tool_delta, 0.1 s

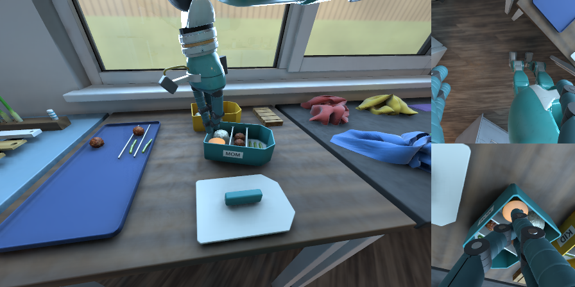R 0 161 296, 16 98 9, -55 2 83, 0, tips 0 16 141, 12 18 157, -12 19 157. L -303 -159 -127, 0 100 0, 70 0 72, 126, tips 0 75 145, 12 -74 147, -12 -74 147. Base. Head -46 36. Camera 266, 0 58 81, 100 0 0

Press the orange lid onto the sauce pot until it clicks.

R501499507499501498500t500518484i500496499m500496500 L500500501500500500500 B500500500
